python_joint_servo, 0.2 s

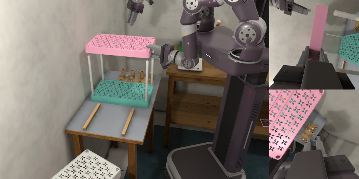R joints 31 11 10 116 0 25 -51, 401 -395 409, 26 -16 -95, 30 -92 24, 17. L joints -46 30 65 94 -3 -100 -90, 361 -144 327, 65 -76 2, 1 -2 -100, 34. Torso joints 802. Base. Camera 738 990 819, -21 -83 -52, -97 25 -1
right.servo_j([0.543, 0.192, 0.172, 2.031, 0.002, 0.432, -0.882])
right.gripper.move(0.017)
left.servo_j([-0.811, 0.515, 1.141, 1.645, -0.051, -1.752, -1.578])
left.gripper.move(0.034)
torso.move(0.802)
base.move(0.000, 0.000, 0.000)

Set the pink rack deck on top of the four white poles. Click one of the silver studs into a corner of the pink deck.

right.servo_j([0.542, 0.192, 0.172, 2.032, 0.001, 0.433, -0.880])
right.gripper.move(0.000)
left.servo_j([-0.827, 0.569, 1.152, 1.595, -0.029, -1.775, -1.582])
left.gripper.move(0.000)
